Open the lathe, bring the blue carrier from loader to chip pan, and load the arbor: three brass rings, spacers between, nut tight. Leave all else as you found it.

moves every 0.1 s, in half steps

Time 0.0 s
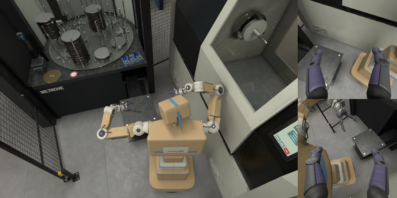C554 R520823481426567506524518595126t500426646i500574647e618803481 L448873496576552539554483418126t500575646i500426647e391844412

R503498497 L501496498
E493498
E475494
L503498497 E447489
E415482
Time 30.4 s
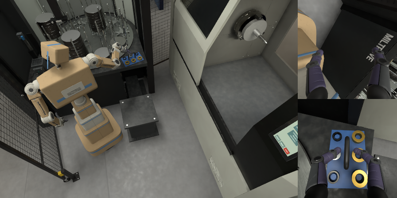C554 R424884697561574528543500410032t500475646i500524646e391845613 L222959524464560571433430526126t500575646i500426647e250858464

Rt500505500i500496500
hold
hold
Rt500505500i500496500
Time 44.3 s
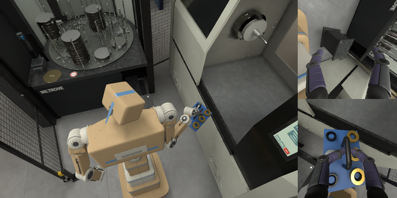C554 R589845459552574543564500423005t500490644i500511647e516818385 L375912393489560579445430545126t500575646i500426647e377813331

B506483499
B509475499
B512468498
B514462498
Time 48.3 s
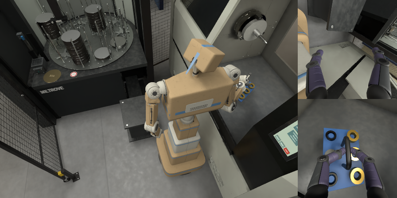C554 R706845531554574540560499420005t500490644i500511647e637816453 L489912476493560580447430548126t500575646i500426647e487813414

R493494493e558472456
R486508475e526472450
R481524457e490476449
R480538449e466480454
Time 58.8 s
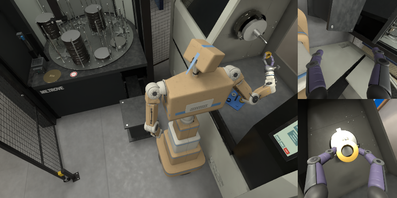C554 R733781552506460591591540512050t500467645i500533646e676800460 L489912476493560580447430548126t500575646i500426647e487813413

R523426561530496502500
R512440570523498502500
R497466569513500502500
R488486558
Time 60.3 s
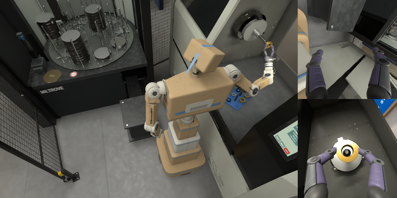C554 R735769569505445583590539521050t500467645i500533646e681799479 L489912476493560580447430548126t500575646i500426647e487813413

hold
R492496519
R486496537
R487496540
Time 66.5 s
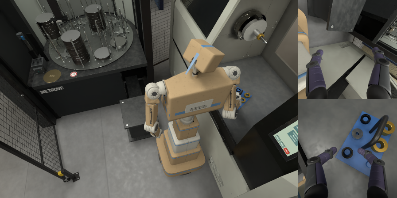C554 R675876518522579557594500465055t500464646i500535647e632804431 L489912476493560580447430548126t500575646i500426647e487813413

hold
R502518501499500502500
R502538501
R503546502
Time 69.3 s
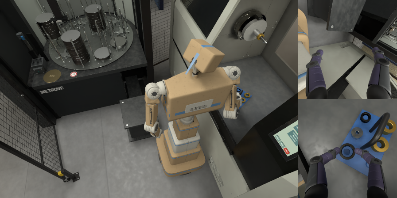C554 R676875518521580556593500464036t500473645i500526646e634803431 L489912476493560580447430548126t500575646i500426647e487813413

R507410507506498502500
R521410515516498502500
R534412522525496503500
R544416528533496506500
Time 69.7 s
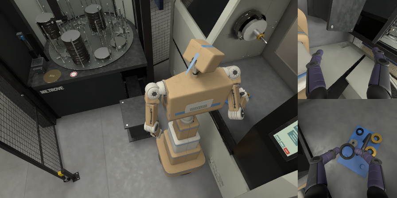C554 R680856520520574564594505466036t500473645i500526646e641797426 L489912476493560580447430548126t500575646i500426647e487813413

R548422532537496507500
R552424534538496505500
R552424534538496505500e516506512
R550426533538496505500e513514519
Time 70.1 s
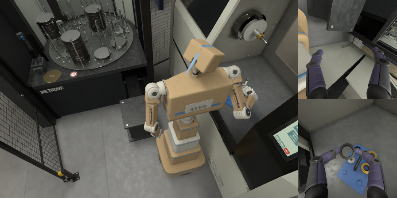C554 R689842527515558580594516471036t500473645i500526646e649795426 L489912476493560580447430548126t500575646i500426647e487813413

R548426532538498505500
R550424533538498505500
R550426533537496504500
R551424536539496503500
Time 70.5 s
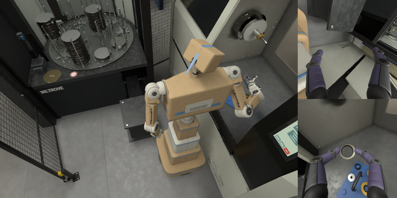C554 R701824534511532594594527480036t500473645i500526646e654796430 L489912476493560580447430548126t500575646i500426647e487813414

R551424536538498505500
R549424535538498505500
R547424534538498505500
R547426534537498504500
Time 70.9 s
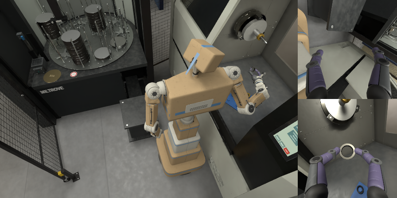C554 R712808541508505600593535491036t500473645i500526646e661799438 L489912476493560580447430548126t500575646i500426647e487813414

R546426535537496504500
R548426536537496504500
R548424536538498505500
R546426535537498507500
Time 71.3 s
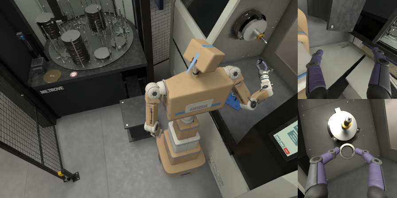C554 R723792549505479598592539504036t500473645i500526646e670801450 L489912476493560580447430548126t500575646i500426647e487813414

R546424535538498505500
R546424535537498504500
R545426540535498505500
R533438550528498505500
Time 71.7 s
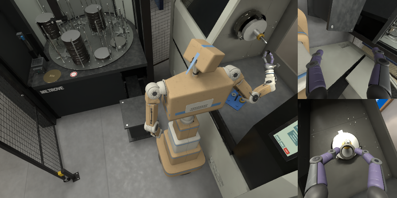C554 R732778555504456590591540515036t500473645i500526646e678800465 L489912476493560580447430548126t500575646i500426647e487813414

R516454560520500502500
R499474563512500501500
R489490554
R490496532
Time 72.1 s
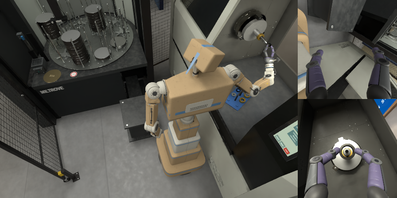C554 R735770567504445583590539522036t500473645i500526646e681798478 L489912476493560580447430548126t500575646i500426647e487813414

hold
hold
hold
hold
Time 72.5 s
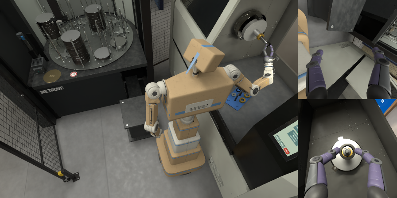C554 R735770569504445583590539521036t500473645i500526646e681798479 L489912476493560580447430548126t500575646i500426647e487813414

hold
hold
hold
R495496497
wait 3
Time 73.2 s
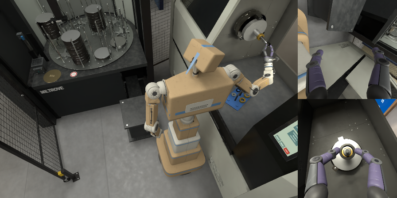C554 R734770569504445583590539521036t500473645i500526646e681799478 L489912476493560580447430548126t500575646i500426647e487813414

R494494518
R490490535
R489490539
R490494532
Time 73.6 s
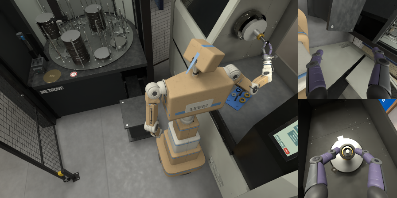C554 R733769575504445583590539521036t500473645i500526646e681798482 L489912476493560580447430548126t500575646i500426647e487813414

R491496526
R491496526
R489496536
R486496547
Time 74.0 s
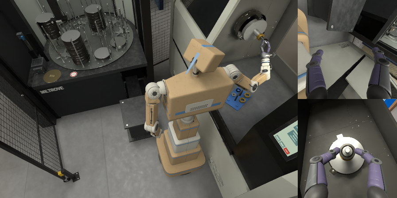C554 R732769583504445583590539521036t500473645i500526646e681797487 L489912476493560580447430548126t500575646i500426647e487813414

R483496552
R484496550
R487496540
R491496526
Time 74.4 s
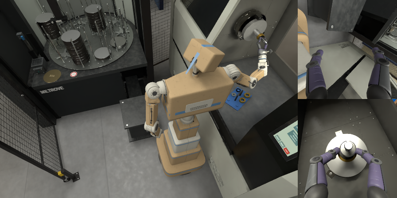C554 R729769592504445583590539521036t500473645i500526646e681795495 L489912476493560580447430548126t500575646i500426647e487813414

R495496511
R496496502
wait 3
Rt500518494i500473490
R496496499t500499500i500499500
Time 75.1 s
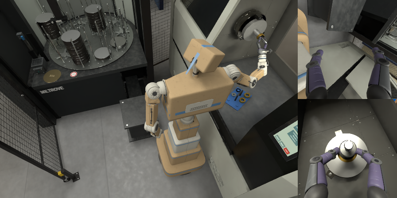C554 R729769593504445583590539521037t500473645i500526646e681795496 L489912476493560580447430548126t500575646i500426647e487813414

R496496499500500500500t500498500i500502500
R496496499t500496500i500503500
R497496498t500494500i500506500
R499498492t500493501i500507501
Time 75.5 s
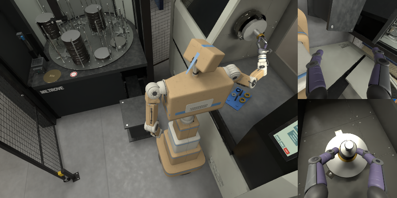C554 R729769593504445583590539521045t500469645i500530646e681795496 L489912476493560580447430548126t500575646i500426647e487813414

R497512473t500496501
R495530452t500494501i500507501
R491548433494500498500t500492500i500508500
R489560421488498496500t500493500
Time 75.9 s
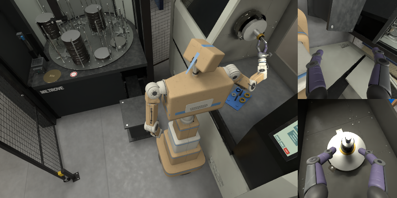C554 R729776584504447584590539520061t500461646i500538647e679799488 L489912476493560580447430548126t500575646i500426647e487813414

R487568422479498492500
R484570430471496489500
R481570437466496486500
R483568441465496487500e508482420
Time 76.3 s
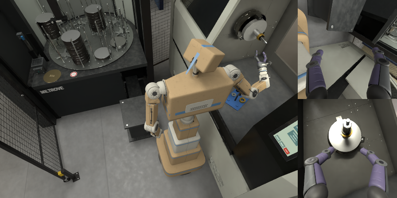C554 R726791569500464593592536514069t500457646i500542647e678801471 L489912476493560580447430548126t500575646i500426647e487813414

R483570441465496487500e508476423
R483570441465496487500
R482570443465496487500
R483568444465496487500
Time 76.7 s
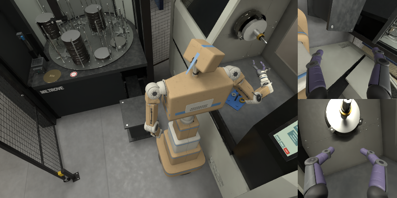C554 R722807557496489599595531507069t500457646i500542647e679796455 L489912476493560580447430548126t500575646i500426647e487813414

R482568446465496487500
R482568446464496489500
R482570443462496488500
R483570444462496488500
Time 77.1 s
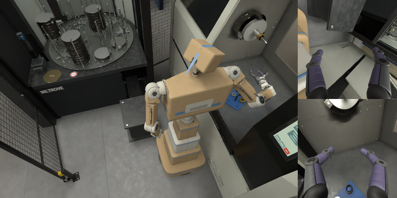C554 R719823545493516598597524503069t500457646i500542647e679790445 L489912476493560580447430548126t500575646i500426647e487813414

R482570446463496486500
R482570446463496486500
R481572445462496488500
R482570446464496489500e496486482
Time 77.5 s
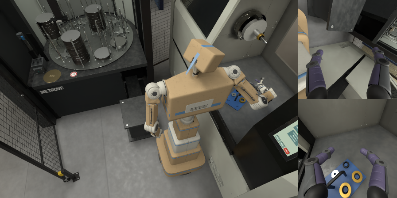C554 R716837534494539592599516500069t500457646i500542647e678785439 L489912476493560580447430548126t500575646i500426647e487813414

R484568447464496489500e491500489
R483568448462496488500e487506491
R481570447462496488500e486508492
R480570449465496487500e486510495
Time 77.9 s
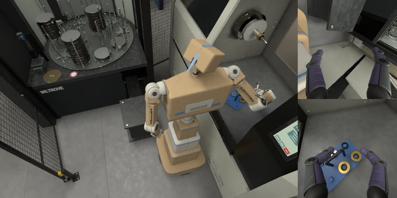C554 R713853523496562579600508500069t500457646i500542647e676786437 L489912476493560580447430548126t500575646i500426647e487813413

R480574456466498488500e488512499
R480572466470498491500e492514504
R479564488480498493500e494520513
R481550506
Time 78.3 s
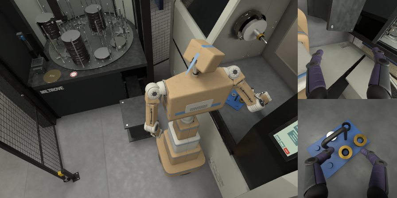C554 R709870513499578563600501501069t500457646i500542647e674789438 L489912476493560580447430548126t500575646i500426647e487813413

R486528510
hold
hold
R499496502
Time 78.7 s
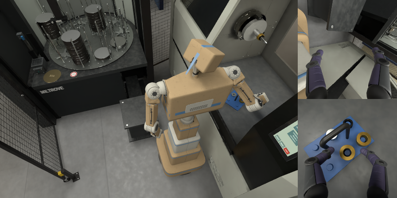C554 R707875514500579562600500501069t500457646i500542647e673791439 L489912476493560580447430548126t500575646i500426647e487813413

hold
hold
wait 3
R498496503
hold
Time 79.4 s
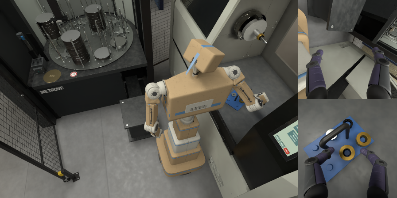C554 R707875515500579562600500501069t500457646i500542647e673791439 L489912476493560580447430548126t500575646i500426647e487813413

hold
hold
R499516502
R499536502
R499546502
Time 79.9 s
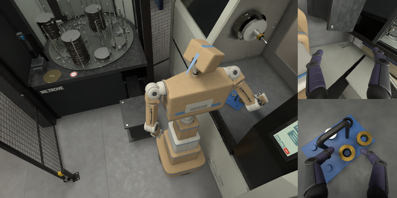C554 R708878515499578562600500501069t500457646i500542647e673793442 L489912476493560580447430548126t500575646i500426647e487813413

R499544502
R497540500497502500500
R497532500
R498518499
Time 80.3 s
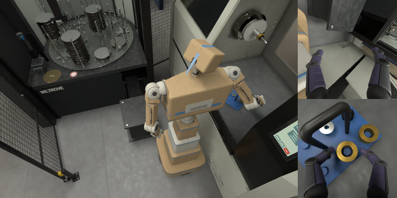C554 R708888515499579561600500500069t500457646i500542647e673797447 L489912476493560580447430548126t500575646i500426647e487813413

hold
hold
Rt500506500i500494500
Rt500503500i500495500
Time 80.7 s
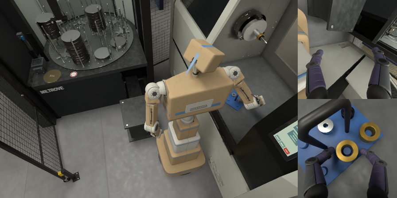C554 R708889515500579561600500500067t500458646i500542647e673797448 L489912476493560580447430548126t500575646i500426647e487813413

Rt500515498i500478497
Rt500505500i500495500
Rt500501500i500500501
Rt500514498i500480496
Rt500528492i500461486
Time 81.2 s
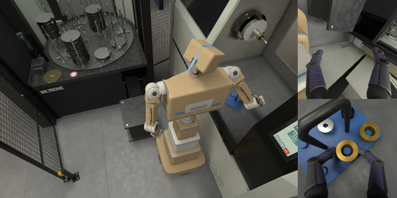C554 R708889515500579561600500500054t500464646i500534647e673797448 L489912476493560580447430548126t500575646i500426647e487813413

Rt500537486i500449475
hold
Rt500537486i500449475
Rt500536486i500450475
Rt500535487i500450476
hold
R497492500
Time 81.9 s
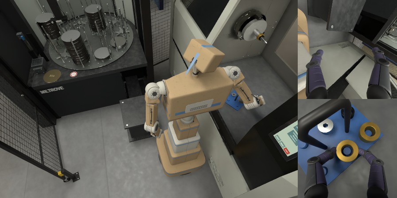C554 R708889515500579561600500500051t500466646i500533646e673797448 L489912476493560580447430548126t500575646i500426647e487813413

R497470500
R497442500t500534488i500451477
R497420500503500500500
R499406504504500501500
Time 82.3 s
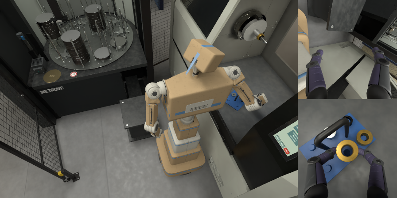C554 R708877515500579562600500500051t500466646i500533646e673793442 L489912476493560580447430548126t500575646i500426647e487813413

R505400511512500504500
R511402520520500507500
R518408527527502510500
R520414534534502512500
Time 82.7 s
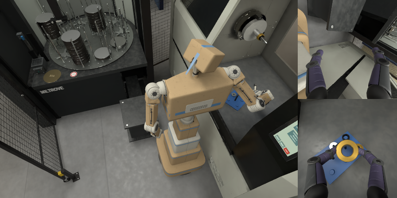C554 R711857519497568573600505499051t500466646i500533646e674787436 L489912476493560580447430548126t500575646i500426647e487813413

R523416536538502512500
R522418538538504512500
R522418538538504512500
R521418537536504511500
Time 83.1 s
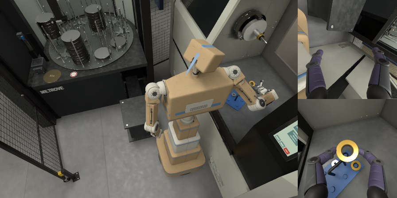C554 R716840527494546589599515499051t500466646i500533646e675788438 L489912476493560580447430548126t500575646i500426647e487813413

R522416535536502511500
R521418537536502511500
R522416538538504512500
R522416538538504512500
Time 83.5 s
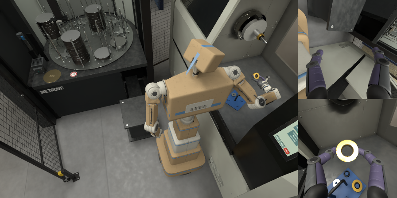C554 R721824534493524597598522502051t500466646i500533646e677789442 L489912476493560580447430548126t500575646i500426647e487813413

R522418538538504512500
R521420539535504513500
R521416539536504511500
R519416538536504511500
